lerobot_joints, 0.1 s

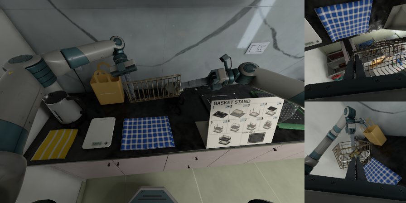R joints 76 64 -77 113 147 -43 -13, 545 -139 1210, 5 96 -29, 57 -26 -78, 3. L joints 91 28 -91 76 136 -102 57, 546 102 1149, -66 -29 -69, 16 -95 26, 5. Torso joints 805. Base. Head 0 46. Camera 136 -1 1531, 69 0 -72, 0 -100 0
{"right_j1.pos": 75.7, "right_j2.pos": 64.5, "right_j3.pos": -76.9, "right_j4.pos": 113.2, "right_j5.pos": 146.6, "right_j6.pos": -43.2, "right_j7.pos": -13.1, "right_grip.pos": 2, "left_j1.pos": 91.4, "left_j2.pos": 27.6, "left_j3.pos": -91.0, "left_j4.pos": 76.1, "left_j5.pos": 136.2, "left_j6.pos": -102.5, "left_j7.pos": 56.7, "left_grip.pos": 4, "t1.pos": 805.3, "forward.pos": 0.0, "left.pos": 0.0, "turn_left.pos": 0.0, "pan.pos": -0.1, "tilt.pos": 45.9}

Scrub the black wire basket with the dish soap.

{"right_j1.pos": 74.1, "right_j2.pos": 63.1, "right_j3.pos": -76.4, "right_j4.pos": 110.7, "right_j5.pos": 146.3, "right_j6.pos": -43.8, "right_j7.pos": -14.8, "right_grip.pos": 0, "left_j1.pos": 91.4, "left_j2.pos": 27.7, "left_j3.pos": -90.8, "left_j4.pos": 76.8, "left_j5.pos": 136.3, "left_j6.pos": -102.2, "left_j7.pos": 56.5, "left_grip.pos": 0, "t1.pos": 805.5, "forward.pos": 0.1, "left.pos": -0.1, "turn_left.pos": 0.0, "pan.pos": -0.2, "tilt.pos": 45.9}
